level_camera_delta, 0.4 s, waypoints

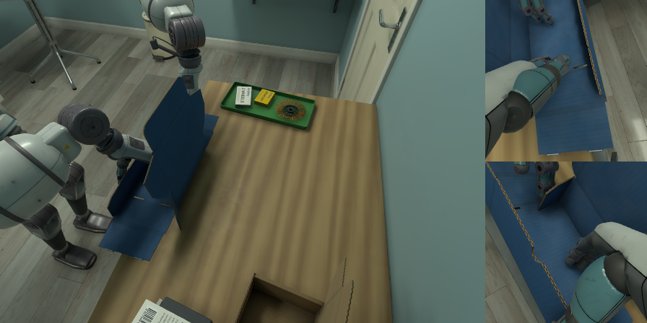R -274 694 498, -16 98 -10, 95 18 27, 106, tips 22 -5 153, 30 120 155, 6 123 155. L -170 669 768, -3 91 41, -6 -41 91, 32, tips 72 -128 92, 37 -177 120, 6 -183 134. Base. Camera 1529, 0 78 63, 100 0 0

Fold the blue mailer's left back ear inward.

R497510497498500505498t499501500i500497500m500499500 L492508455499485500503i501500498m500492490 B500500500
